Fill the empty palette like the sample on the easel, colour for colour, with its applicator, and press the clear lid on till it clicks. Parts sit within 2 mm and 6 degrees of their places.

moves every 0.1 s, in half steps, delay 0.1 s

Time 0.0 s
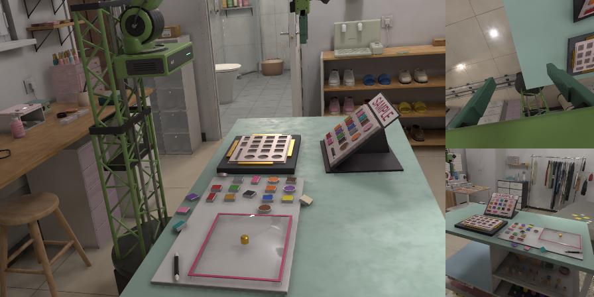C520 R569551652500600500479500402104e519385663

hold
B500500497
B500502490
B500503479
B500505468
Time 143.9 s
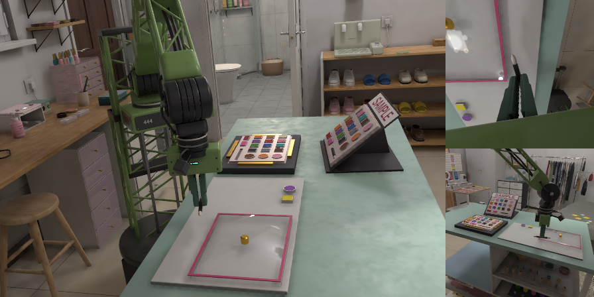C520 R480614466500600500400500501007e454485556

R527500601501506502500
R526500599500508500500
R525498601502508499500
R525498601502506499500
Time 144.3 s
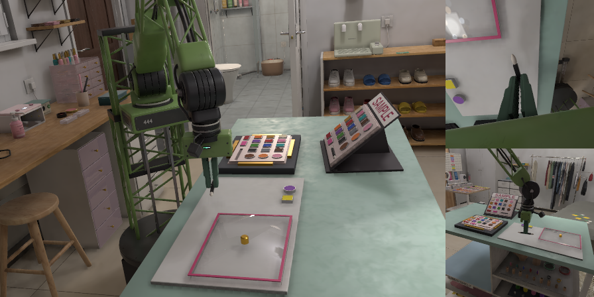C520 R486614489500600499400500506007e459472567

R527500601502506499500
R524500599502508499500
R524500599502508499500
R525500601502506499500
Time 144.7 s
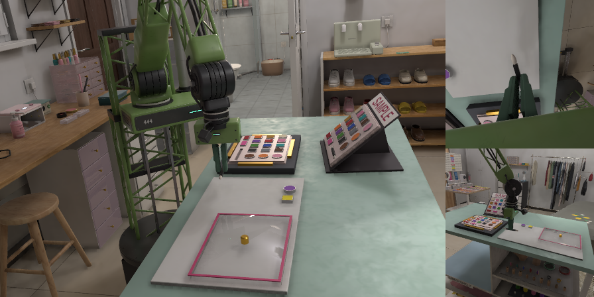C520 R491614511500600500401500511007e463462577

R527498601500506500500
R524498599501508502500
R526500599502508501500
R526502597502506499500
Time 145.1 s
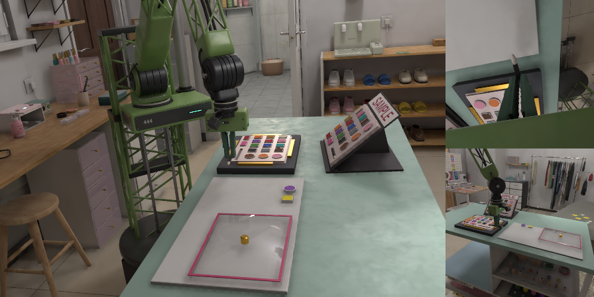C520 R497614533500600500401500517007e468454588

R522506591500506500500
R518512576500506500500
R513522546502504499500
R506520521
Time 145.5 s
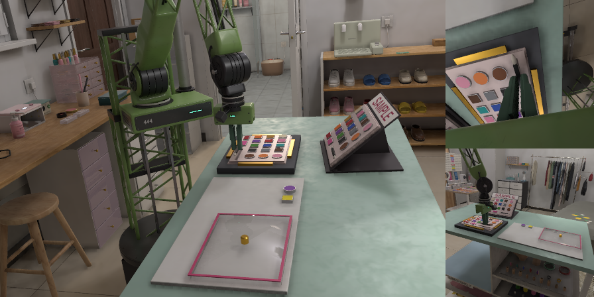C520 R502616551500600499402500521007e474450597

hold
hold
R500500500
R500502500
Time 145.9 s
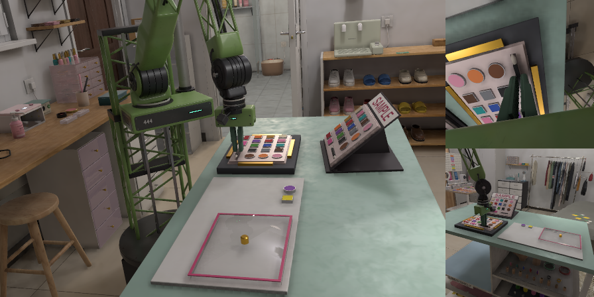C520 R502618553500600500402500522007e476451596

hold
R500500500501500502500
R498506501501502512500
R496510499504502522500
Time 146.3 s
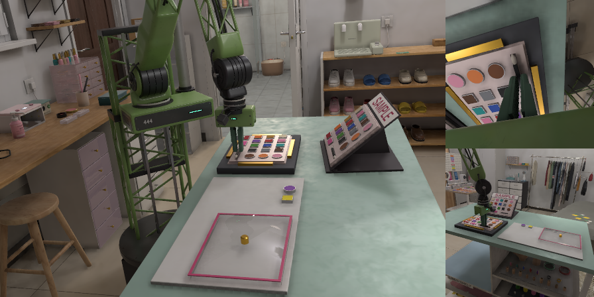C520 R502618553498600501402498522007e476451596

R499510498502500516500
R501506498499500502500
R502506499493500490500
R502504499489500482500
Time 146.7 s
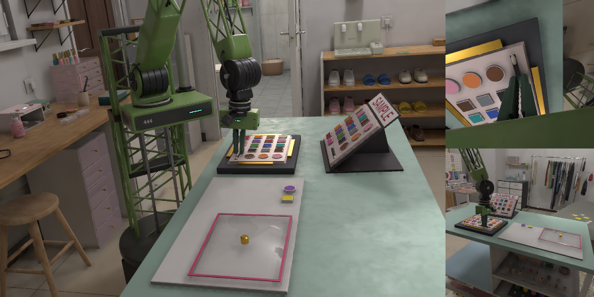C520 R502620553491600501403491522007e480454596

R502504499492500486500
R500504500
R500506500504500499500
R501508502506500498500
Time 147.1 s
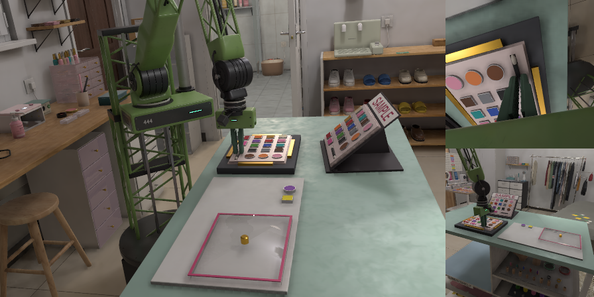C520 R502620553499600497403500523007e477452596

R500506500504500499500
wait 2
R500504500
R500502500
R499502498
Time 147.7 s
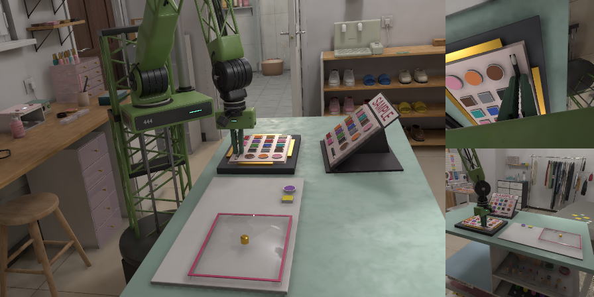C520 R502620553500600499403500522007e477452596

R499502496502500499500
R499504498
R499508498
hold
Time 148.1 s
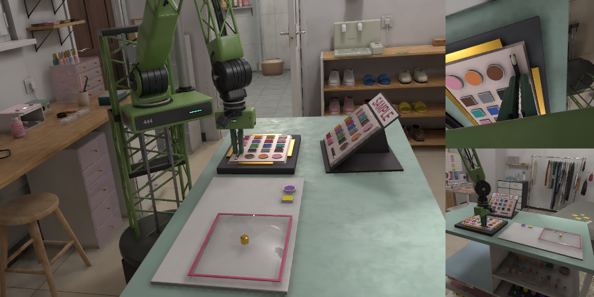C520 R502620553500600499403500522007e477452595

hold
R499498498
R499492498
R500492500
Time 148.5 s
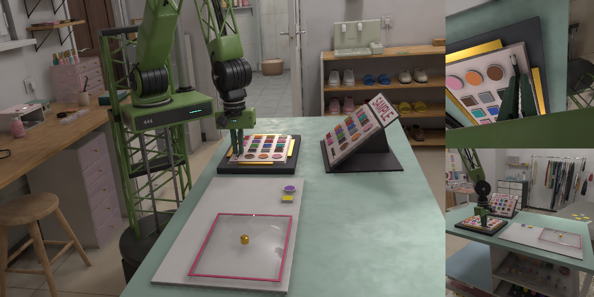C520 R502620552500600499403500522007e476452595

hold
hold
hold
R498502501504500513500
R496504501507498523500
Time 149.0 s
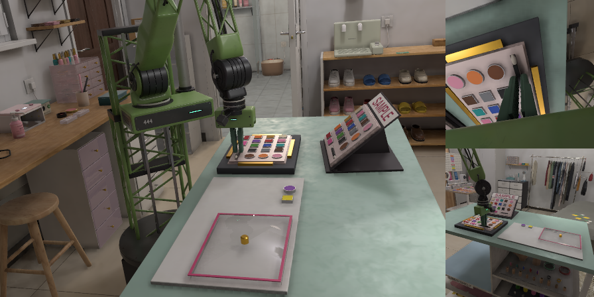C520 R502619553500600500403500522007e476451596

R500506500
R501506498499500502500
R501506498493500490500
R502506499489500482500
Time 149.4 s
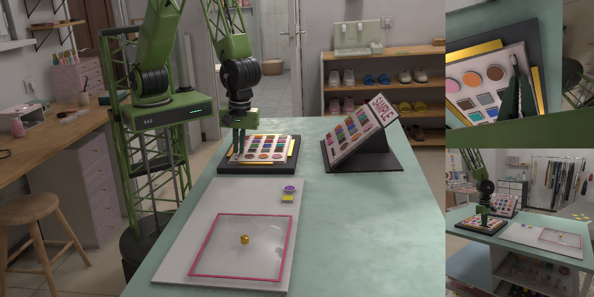C520 R502619553490599502403490522007e480454595

R500502500490500486500
R501502502496500495500
R501506502504500499500
R501508502508500498500
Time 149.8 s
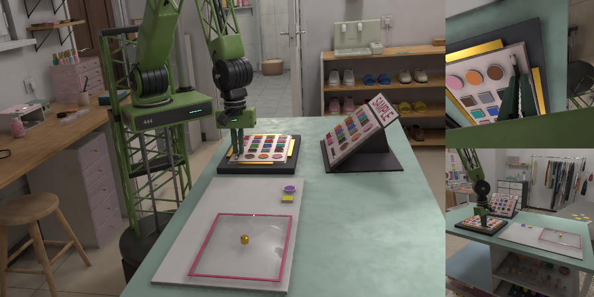C520 R502620552499600497402500522007e477452596

hold
hold
hold
R500502500
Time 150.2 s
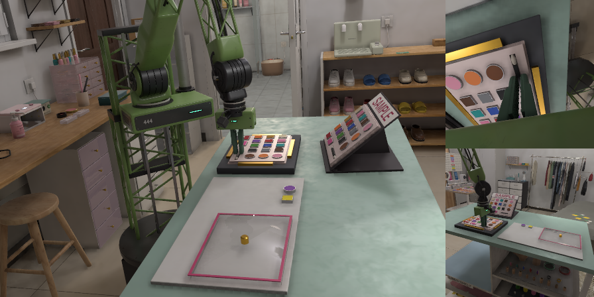C520 R502620553500600500402500522007e477452595

R499500498
hold
R499500496
R499502496
R499504496
hold
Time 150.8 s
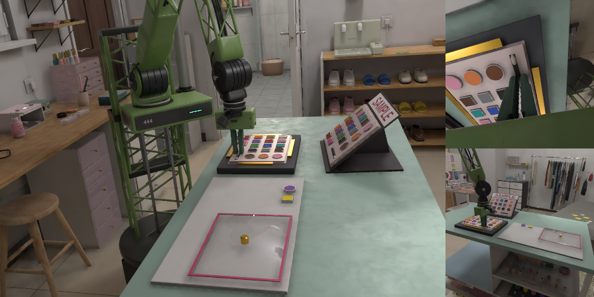C520 R502620553500600500402500522007e477452595

hold
R499496496
R499490496
R499488496
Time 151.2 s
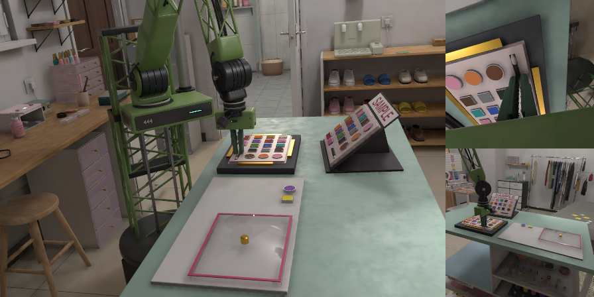C520 R502620553500600501402500522007e476452595

R500494500
hold
hold
R499504502504500513500
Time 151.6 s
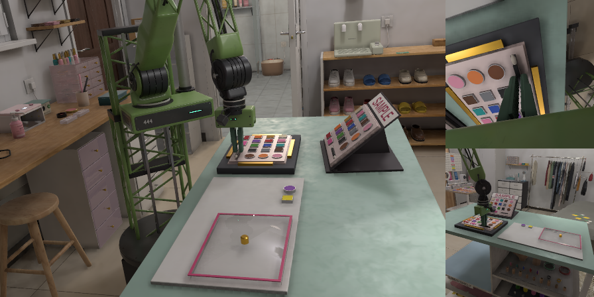C520 R502618552500600500402500522007e476451596

R497508503507500523500
R500508500
R501506498499500502500
R502506499493500490500
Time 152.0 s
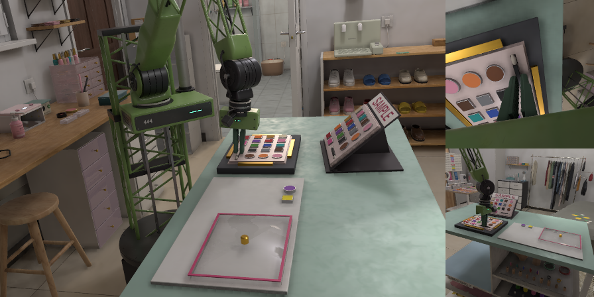C520 R502620553490599503403490522007e480454595

R502504499489500482500
R502502499492500486500
R501504502
R501506502502500499500
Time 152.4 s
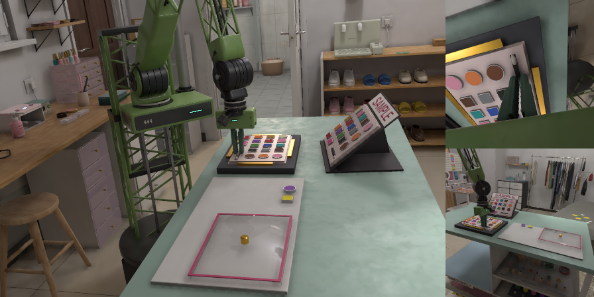C520 R502620553499600497402499522007e477452596

R501508502506500498500
hold
R500506500502500499500
hold
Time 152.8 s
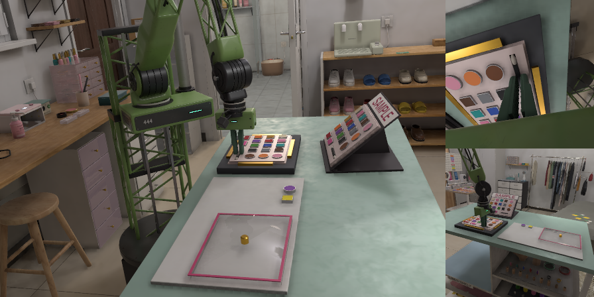C520 R502620553500600500402500522007e477452595

hold
R500502500
hold
R499500498
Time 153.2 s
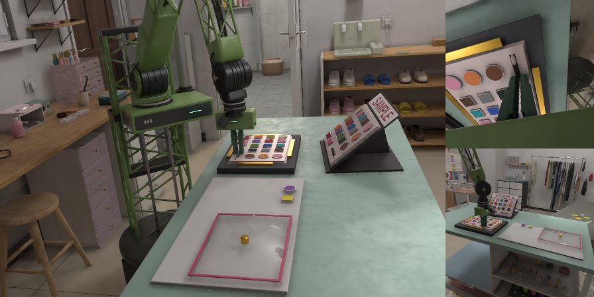C520 R502620553500600501402500522007e477452595

R499502496
hold
R499504498
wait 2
R499504498498500501510
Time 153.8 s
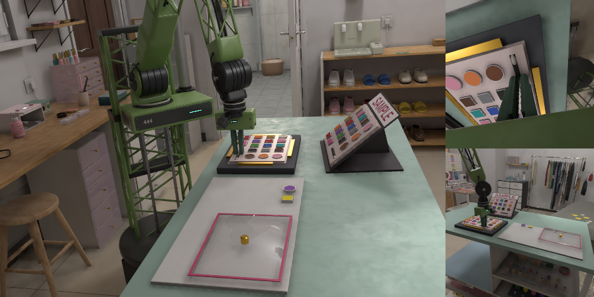C520 R502620553500600501402500522007e477453595

R499504498498500501506
hold
hold
R500496500
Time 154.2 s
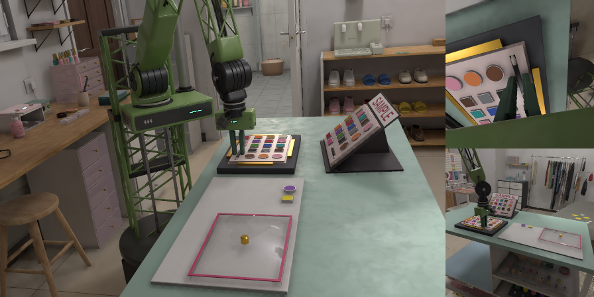C520 R502620553500600500402500522013e477453595

R500484500
R501474481500490500500
R500474448500476500500
R500482419500466500500
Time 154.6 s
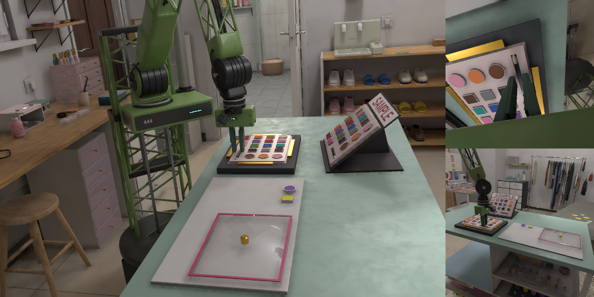C520 R502617551500600500402500519013e475451596

R499490402500462500500
R501494396500462500500
R500496392500462500500
R501496394500462500500
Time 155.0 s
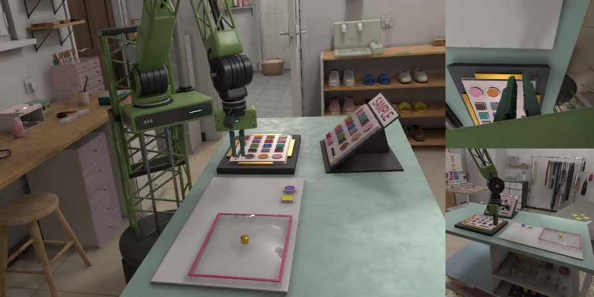C520 R502614531500600501400500492013e472456589

R500498392498462501500
R500498392498462501500
R501498394499462498500
R501498394499462498500
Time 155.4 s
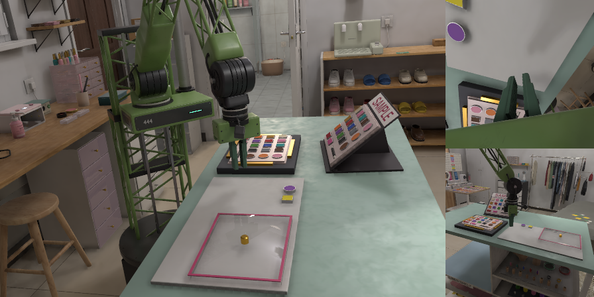C520 R502613507499600501407500463013e470465578

R500498392498462501500
R500498392498462501500
R501498394498464499500
R501498394498464499500
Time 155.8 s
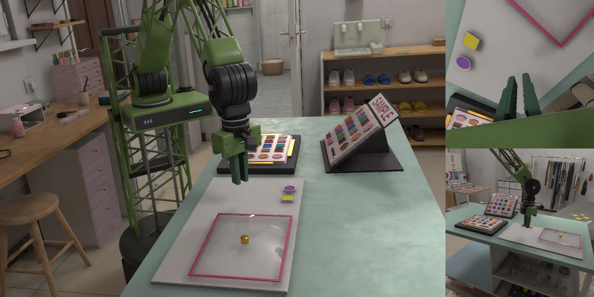C520 R502613483500600501422500438013e468477566

R500498392500462500500
R500500392500462500500
R501500394498462499500
R501500396498462499500
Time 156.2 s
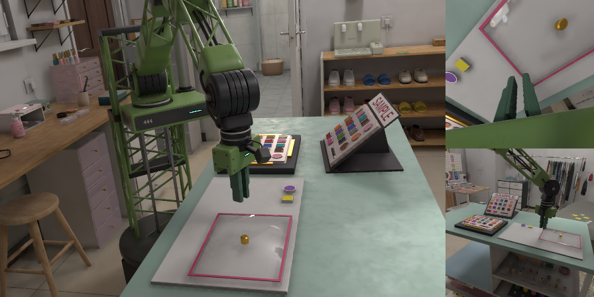C520 R502612460500600501443501418013e467494555

R501502400498462501500
R502508420498466501500
R502512448498470499500
R501512473498480499500
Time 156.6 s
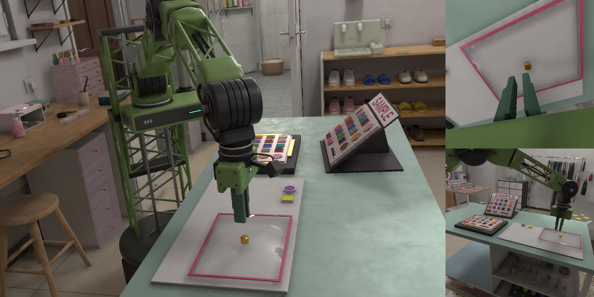C520 R502612439500600501468501405013e467515543

R501506489500492500500
hold
hold
hold
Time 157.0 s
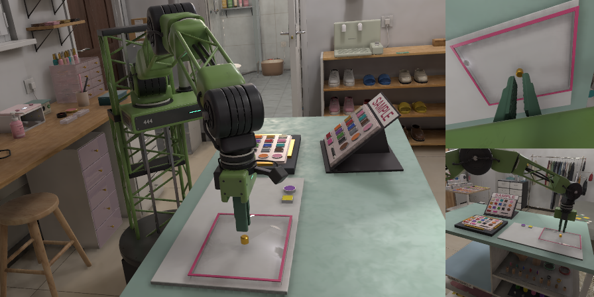C520 R502614435500600501477501403013e467521541

hold
R500512500498500501511
R500524500
R500528500
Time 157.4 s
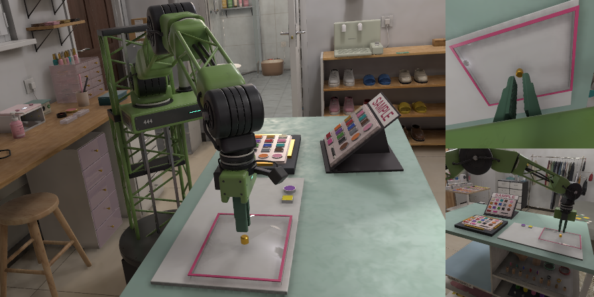C520 R502615435500600500477500403016e467521541

R500526500
R500520500
R500518500
R500512500
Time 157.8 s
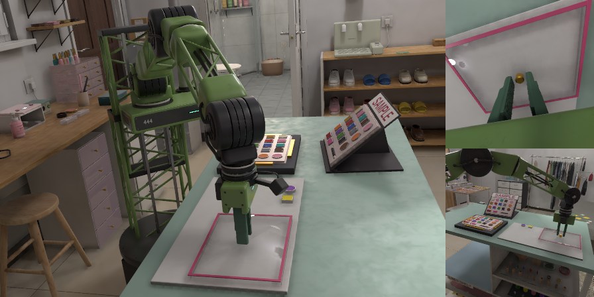C520 R502620435500600500477500403024e467523540

hold
hold
hold
R500500500500500500476
hold
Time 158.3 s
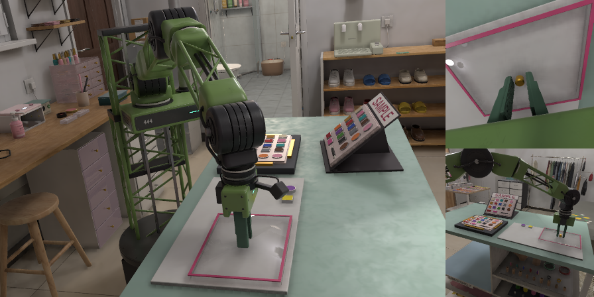C520 R502622435500600500477500403024e467524540

hold
hold
hold
hold
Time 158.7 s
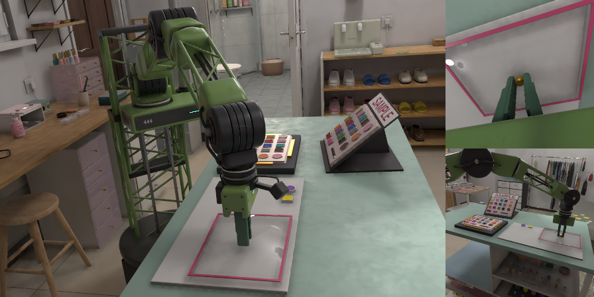C520 R502622435500600500477500403015e467524540

R500492500
R500478500
R502464516
R504456545
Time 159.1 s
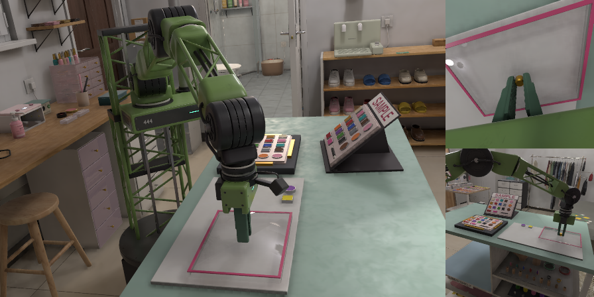C520 R502619436500600500477500403015e467523541

R510458572
R514474594
R515490604
R512492607
